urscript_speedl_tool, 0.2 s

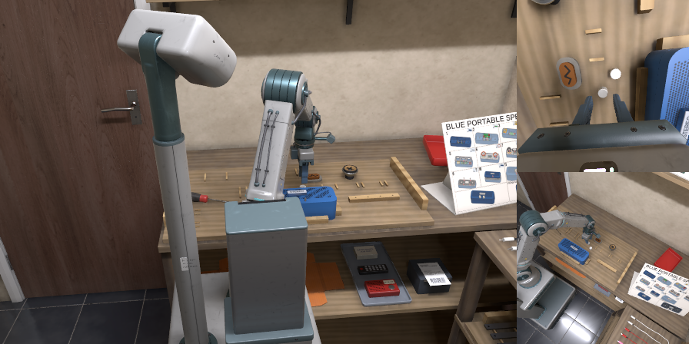R 137 744 1278, 0 100 0, 7 0 -100, 37. Base. Camera 820, -1 49 87, 100 2 0

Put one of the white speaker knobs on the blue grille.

speedl(in_tool([-0.001, -0.001, 0.022, 0.00, 0.00, 0.00]), a=5)
rq_move(169)
set_base([0.000, 0.000, 0.00])
